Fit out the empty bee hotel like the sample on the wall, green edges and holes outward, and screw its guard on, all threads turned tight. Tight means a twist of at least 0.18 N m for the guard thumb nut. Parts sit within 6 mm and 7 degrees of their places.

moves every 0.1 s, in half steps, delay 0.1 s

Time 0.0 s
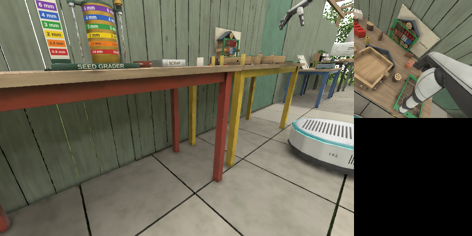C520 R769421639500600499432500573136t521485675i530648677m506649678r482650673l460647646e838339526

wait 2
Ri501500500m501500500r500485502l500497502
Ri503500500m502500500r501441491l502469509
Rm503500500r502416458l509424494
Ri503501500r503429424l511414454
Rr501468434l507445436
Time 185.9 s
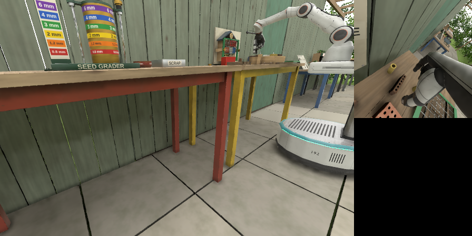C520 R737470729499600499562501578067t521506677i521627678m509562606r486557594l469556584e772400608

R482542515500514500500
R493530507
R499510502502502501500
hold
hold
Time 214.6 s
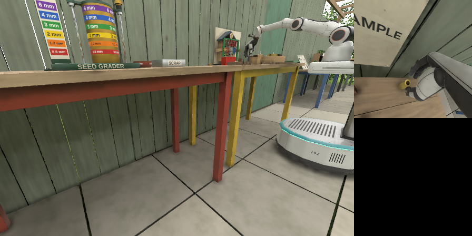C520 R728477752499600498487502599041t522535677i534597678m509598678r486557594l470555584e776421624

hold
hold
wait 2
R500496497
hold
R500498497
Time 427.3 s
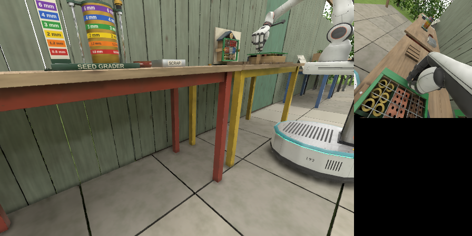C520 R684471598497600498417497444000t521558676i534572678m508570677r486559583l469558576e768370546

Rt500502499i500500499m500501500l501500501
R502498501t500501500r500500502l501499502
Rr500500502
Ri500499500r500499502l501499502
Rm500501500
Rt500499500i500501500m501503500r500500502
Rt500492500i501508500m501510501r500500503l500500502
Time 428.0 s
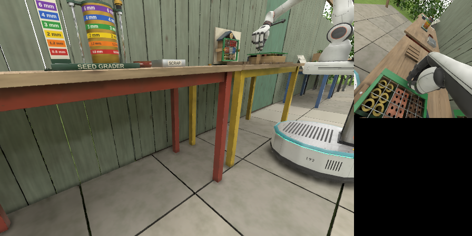C520 R684470598497600498417497444000t522558676i534573678m508572677r486558587l470556579e768370545

Rt500484501i500515501m500510499r500498504l500498504
Rt500483501i500516501m500518501r500498505
Ri499514500r500500503l500500503
Rt500495500m500510501r500500503
Rl500501502
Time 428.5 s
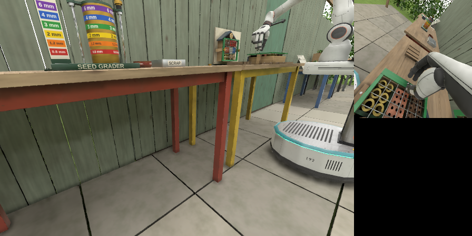C520 R684470598497600498417497444028t521541677i534590678m509590678r486557592l470555583e768370545

hold
hold
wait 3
R503512500499500502500
R503524500498502503500
R503520500
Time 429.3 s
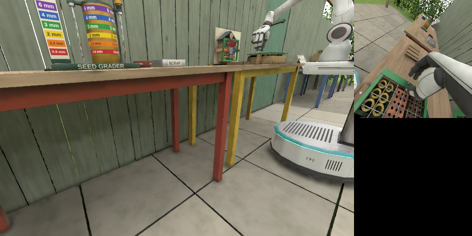C520 R684471598497600498417496444033t522540677i533594678m509594678r486557594l469556585e768370546

R501506498500500500500
hold
hold
R502496501500462500500
R500496503500422500500
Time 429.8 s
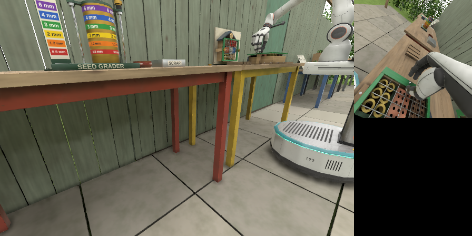C520 R684473598497600497417495444033t522540677i533594678m509594678r486557594l469556585e767370547

R499500504500408500500
R499500502498414499500
R499500502500446497500
R499500502500480497500
hold
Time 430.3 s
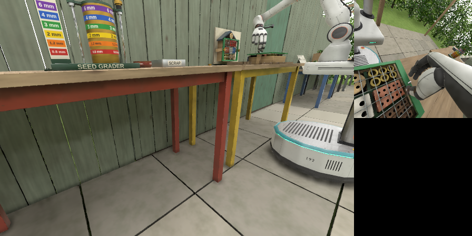C520 R684473598497600496469495405033t522540677i533594678m509594678r486557594l469556585e754377560

hold
Rt500504500i500497500m500497500
R502500497t500506500i500495500m500495500
Rt500506500m500495500
Rt500505500i500495500m500495500
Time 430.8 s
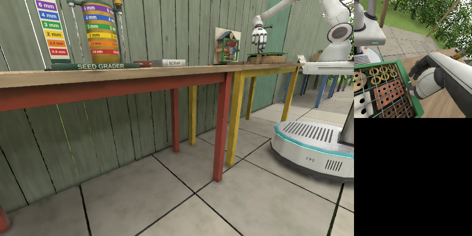C520 R684473598498600496473495404027t522543677i533591678m509591678r486557594l469556585e753378561

Rt500505500i500495500m500495500
R503498500t500505500i500495500m500495500
Rt499505500i500495500m500495500
Rt499505500i500495500m500495500
Rt500505500i500495500m500495500
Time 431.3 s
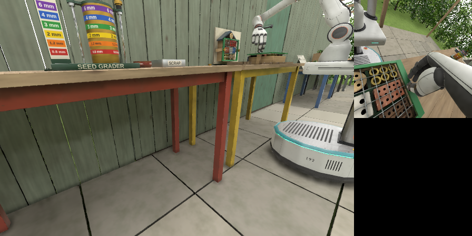C520 R684473598498600496473495404012t522551677i533584678m509583678r486557594l469556585e753378561

Rt500505500i500495500m500495500
Rt500505500i500494500m500495500
Rt500505500i500494500m500495500
R503498500500506500500t500503498i500499499m500499499r499501499l501500499
R502498497500538500500t501508496i499498498m500498498r499501497l501500497
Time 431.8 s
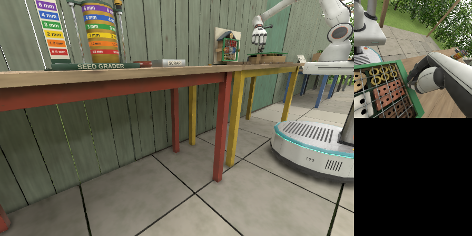C520 R684473598498600496473496404000t521557677i534575678m509575678r486557594l469556585e753378561

R503500495500574500500t501514494i499496497m500496497r500500496l501500496
R505498493500590500500t502517494i499494498m499494497r500500496l501501496
R503496495502588501500i499495498r500500496l501501496
R502496494500556503500t503516494r500500496l501501496
Rm500498499r500501496
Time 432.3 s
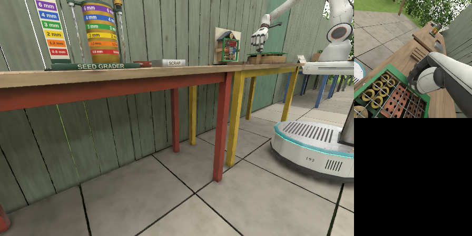C520 R684474599499600497422497437000t521560675i533573677m508570675r486557589l470557580e765371549

Rt502510497i499497499m501500500r500501496l500501497
R500500497502500501500t501505499i500499500m501502501r500501497l500501497
Rt500502500i500501501m500503502r499502498l500500499
Rr499501501l500499501
Rm500502501r500501502l500499503
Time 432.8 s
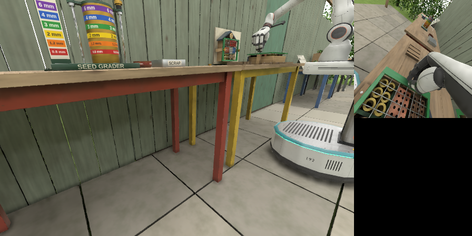C520 R684473598497600497417496444000t521560676i533574677m509572676r486558583l470558575e767370546

R498502499t501504499i500498499r500500502
R498500499l501500501
R500494497m500499500r500500499l501500499
R500488497r500501498l501501498
R500484497t500503499i499500500m500499500r500501497
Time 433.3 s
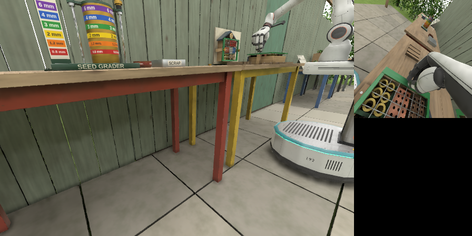C520 R684473598497600497417496444000t521560676i534574677m509574677r486558586l470557578e767370546

R500484500t500502499r500501499
R502490501m500500499
Rt500501500m500500499r500500501l500499501
R503498500m500501500r499499502l500499502
Ri501500500m500500501
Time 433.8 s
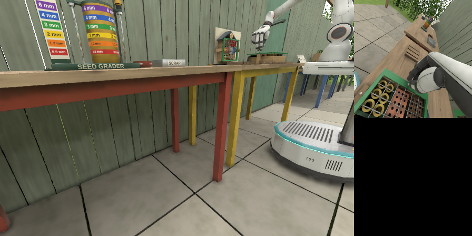C520 R684470598497600497417496444000t521560676i533575677m509575677r486559584l469557576e768370546

Rt500500499r500499502l501500502
Rt500495500i501504500m500504500r500500503l501500502
Rt500486501i501510501m500512500r500498504l500500502
Rt500481501i500515500m500517500r500498505l500500504
Ri500515501m500514501r500498504l500500502
Rr500500503l500500502
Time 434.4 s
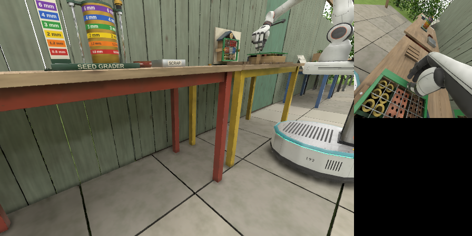C520 R684470598497600497417496444016t521548677i534584678m509586677r486557590l469557580e768370546

Rt500497500i500504500r500501502l500499502
Rr500501502
hold
Rl501499501
hold
Rl501500501
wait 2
R501508506
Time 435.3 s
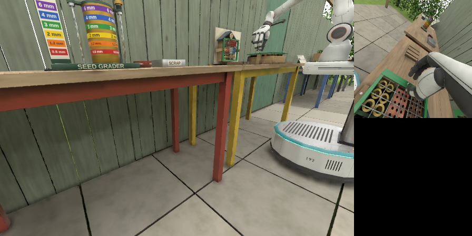C520 R684470598497600497417496444032t521540677i534593678m509593678r486557594l470555585e768370546

R499516512
R500518510499500502500
R502516504
hold
hold
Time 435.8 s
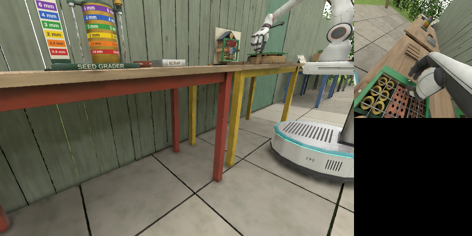C520 R684474600497600497417495444032t521539677i534593678m509593678r486557594l470556585e766371548

hold
R501498498502464501500
R501498496502426501500
R500500497501412498500
R500500497500418497500
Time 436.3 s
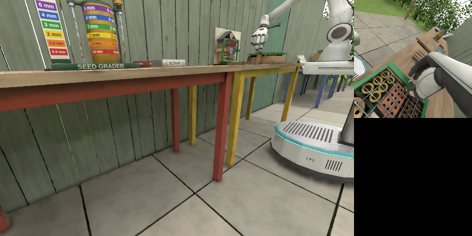C520 R684474599496600497441496419032t521539677i534593678m509593678r486557594l470556585e762373553

R500500497498448496500
hold
R501500498498498499500
hold
R503498500
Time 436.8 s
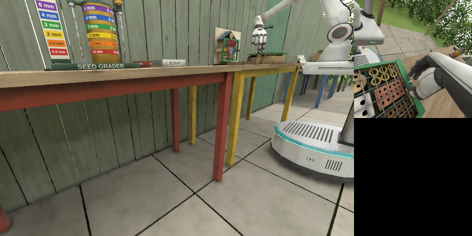C520 R684474599498600496469496405032t521539677i534593678m509593678r486557594l470556585e754378560

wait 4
R504498498
hold
hold
hold
Rt500505500i500496500m500494500
R501500498
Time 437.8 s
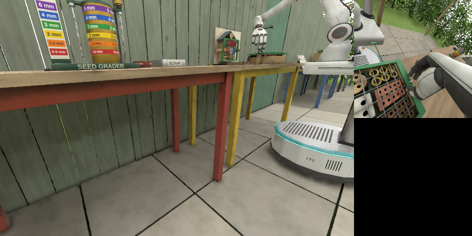C520 R684474599498600496469496405032t521539677i534593678m509593678r486557594l470556585e754378560

Rt500505500i500496500m500494500
R501498498t500505500i500496500m500494500
Rt500504500i500496500m500494500
Rt500505500i500495500m500494500
Rt500505500i500495500m500494500
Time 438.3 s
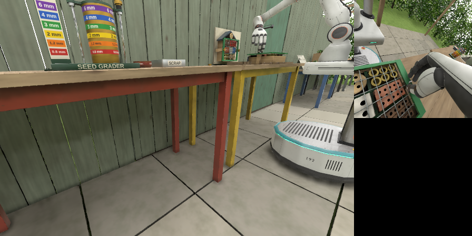C520 R684474599498600496469496405017t521547677i534587678m509584678r486557594l470556585e754378560

Rt500505500i500495500m500494500
Rt500505500i500495500m500494500
Rt500505500i500495500m500495499
Rt500505500i500495500
Rt500505500i500495500
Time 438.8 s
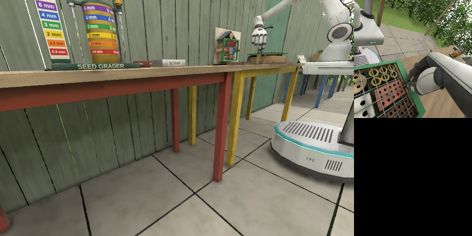C520 R684474599498600496469496405001t522554677i534579678m509575678r486557594l470556585e754378560

R501498498500516500500t500501500i499499500
R502500497500548500500t500507497i499497498m500496498r500500498l500500498
R503500495500574500500t501512495i498496498m500494497r500500496l501500496
R503498495502588501500t502516494i499494498m499493497r500500496l501501496
R502498494502594501500t502517494i499494498m499494497r500500496l501501496
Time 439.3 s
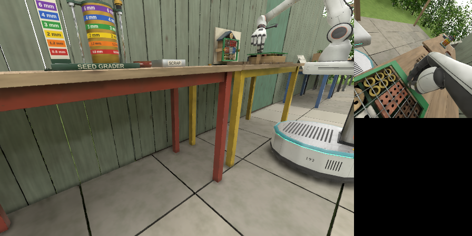C520 R684474599499600496441496419000t521558676i533574677m509570676r486557592l470556583e760374555

R500496493502594504500t502519493i499494498m499495498r500500496l501501496
R500496493502590504500t503521492i498494497m500494497r500500496
R499496494503584502500r500501496l500501497
R497496493503564502500t503521492r500501496l500501497
R498496496502528504500r500501496l500501497
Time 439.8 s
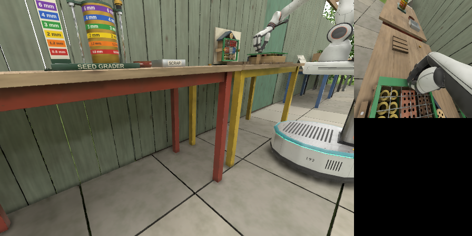C520 R685475598498600498401498483000t521560676i532569675m508568676r486557587l470557578e776368534

R496496499502508504500r499501496l500501497
hold
Rr499502498l500501498
Rt501515495i500500501m500499500r500502498
Rt500511496i501501501m500501501
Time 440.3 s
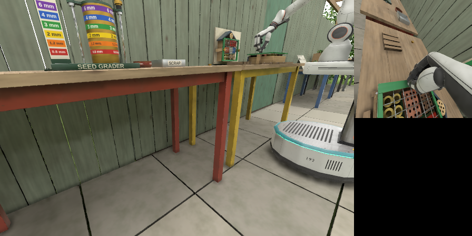C520 R685474598497600499400497504000t523560676i532569675m508565674r486558581l469559573e779368530

R496494499t499508497i501502501m500502501r500502499
R496488499500500500500t498505498i501503501m500503501
R497484500t497504499i500503501m500503502
R499482502t497503499i500501500m500503502r500500501l500500501
R502486501t498502499m500504502r500499502l501499502
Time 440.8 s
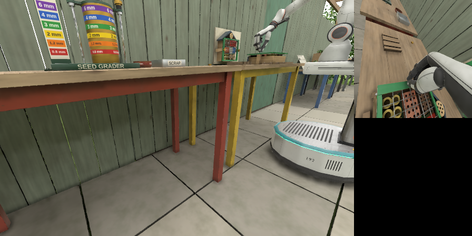C520 R684473598497600499400497504000t524560676i533573677m508567675r486561580l469559572e780368530

Rt498501499r500499503l501499503
Rt498501500i500499500r500499503l501499503
Rr500499503l501499503
Rt498501500r500499503l501499503
Rt498500500i500499500m501503502r500499503
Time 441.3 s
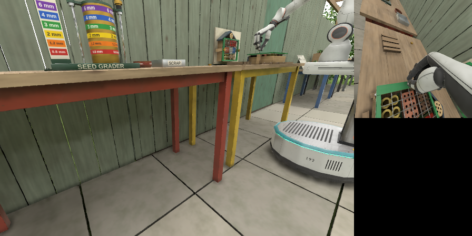C520 R684471598497600500400497504000t524560676i534576678m508569676r486559584l470558576e780368529

Rl500499502
R500500500
Rr500500501
R500500500t498500499m500503501l501500501
hold
Rr500500501
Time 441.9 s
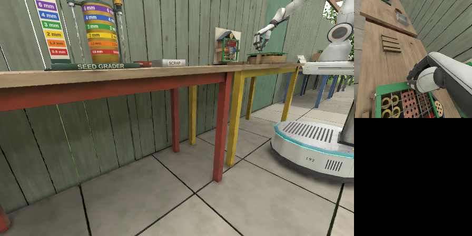C520 R684471598497600499400497504000t524560676i534576678m509569676r486558587l469556579e780368529

Rm500503501
Rt499496500i500504500m500507501r500499502l500500502
Rt498487501i500512501m500512501r499500503
Rt499482501i499513500m500518501r500498504l500499504
Rt499485501i500514500m500516500r500500503l500500502
Rr500500503l500500502
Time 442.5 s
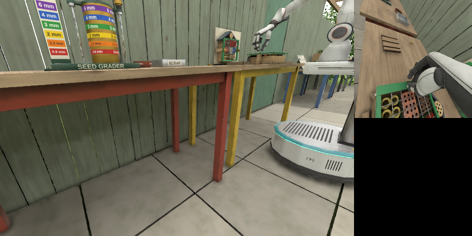C520 R684471598497600499400497504015t521548677i534585678m509584678r486558591l469556582e780368529

Rr500500502l501500502
hold
Rt500499500
hold
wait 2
R476484495t500497500i500503500m500502500
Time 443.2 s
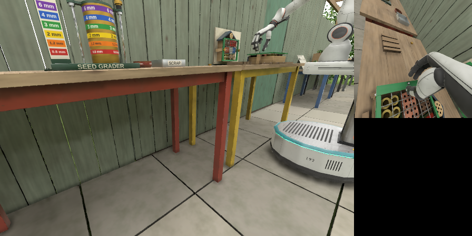C520 R684471598497600499400497504033t521539677i534593678m509594678r486557594l470556585e780368529

R449472493t500496500i500504500m500503500
R420472488501502498500
R403480485
R392486483500502500500
R391490484499504502500
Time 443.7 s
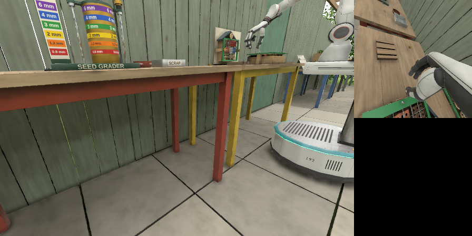C520 R668466596498600499400498505040t521536677i534597678m509597678r486557594l470556585e775368534

R392494483
R392496483500502503500
R392496483502504504500
R389496483
R392496483500502503500
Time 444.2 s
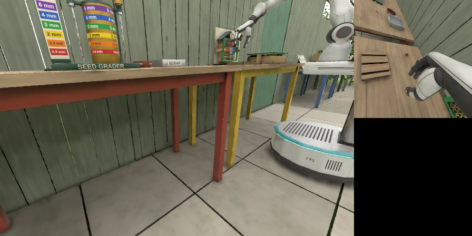C520 R635465591500600499400500508040t521536677i534597678m509597678r486557594l470556585e757372543

R394498484500502503500
R394502484500504503500
R397504483
R397508486500502503500
R400514486500502503500
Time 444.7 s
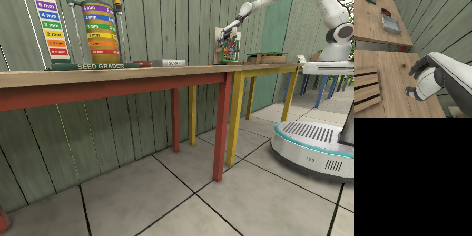C520 R606466587501600499400501510040t521536677i534597678m509597678r486557594l470556585e735382549

R407520486
R409528487500504503500
R418538488
R428548491
R441558493
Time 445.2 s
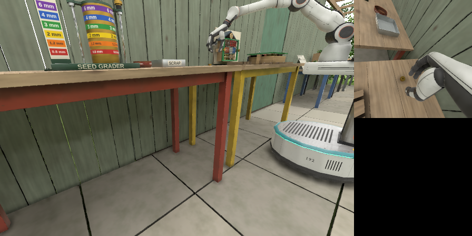C520 R582474583502600499401502512040t521536677i534597678m509597678r486557594l470556585e714402552

R455568495
R475566497500502503500
R490554500
R497530500
hold
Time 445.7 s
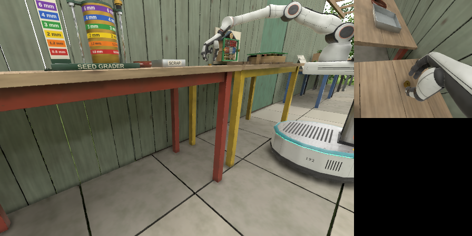C520 R573491582502600499401502513040t521536677i534597678m509597678r486557594l470556585e704417553

R502496501500500503500
hold
hold
R504514501
R504528501
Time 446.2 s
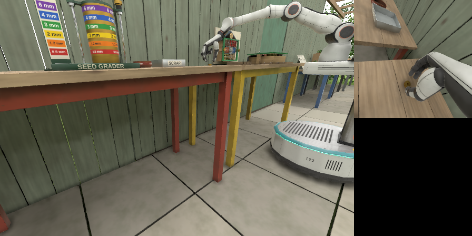C520 R572491582500600499401500513040t521536677i534597678m509597678r486557594l470556585e704417553

R504534501
R503526500
R503514500
R503502500
hold
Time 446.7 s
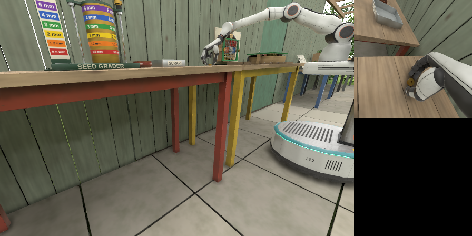C520 R573498582501600499401501513040t521535677i534597678m509597678r486557594l470556585e704418553

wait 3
R503496500
hold
hold
Rt500507500i500495500m500496500
hold
Rt500506500i500495500m500496500
Rt500505500i500495500m500496500
Rt500504500i500495500m500496500
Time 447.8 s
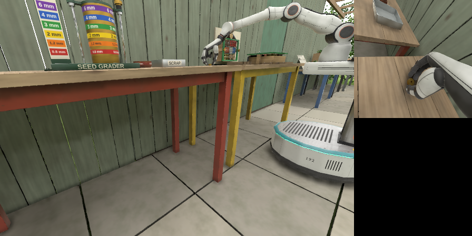C520 R573498582500600499401501513029t521542677i534592678m509593678r486557594l470556585e704417553

Rt500505500i500495500m500496500
Rt500505500i500495500m500496500
Rt500502500i500495500m500496500
Rt500500499i500500499m500495500
Rt501509497i499496498m500497498r500500498l500500498
